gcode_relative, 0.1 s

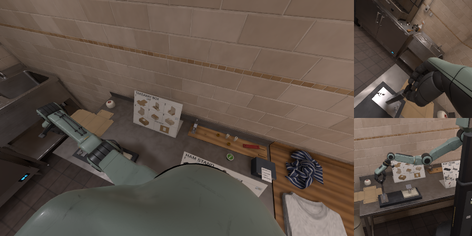R 153 808 264, 5 3 -100, -16 99 2, 20, tips 20 35 149, 31 74 149, 8 72 150, -14 52 67. Base. Head 24 53. Camera 98 30 898, 55 24 -80, 41 -91 0

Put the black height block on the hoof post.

G91 G1 X0.0 Y0.0 Z-2.4 A0.0 B0.0 C0.0 S4.7
